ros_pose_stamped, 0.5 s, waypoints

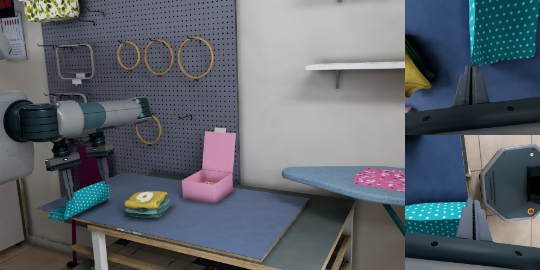R 333 -26 117, 0 -13 -99, -97 25 -3, 2. L 540 -30 117, 0 -15 -99, 1 99 -15, 2. Base. Camera -732 -1299 657, 84 50 -20, 50 -86 -4
right_pose: {position: {x: 0.3331, y: -0.0263, z: 0.1166}, orientation: {x: 0.610, y: -0.790, z: 0.053, w: 0.041}}
right_gripper: {position: 0.0016}
left_pose: {position: {x: 0.5398, y: -0.0301, z: 0.1169}, orientation: {x: 0.004, y: 0.997, z: -0.077, w: 0.003}}
left_gripper: {position: 0.0018}
base: {forward: 0.0000, left: 0.0000, turn_left: 0.000}

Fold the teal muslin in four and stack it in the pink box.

right_pose: {position: {x: 0.3350, y: 0.0233, z: 0.1174}, orientation: {x: 0.616, y: -0.783, z: 0.072, w: 0.059}}
right_gripper: {position: 0.0000}
left_pose: {position: {x: 0.5416, y: 0.0176, z: 0.1172}, orientation: {x: 0.004, y: 0.991, z: -0.130, w: 0.002}}
left_gripper: {position: 0.0000}
base: {forward: 0.0000, left: -0.0001, turn_left: 0.000}
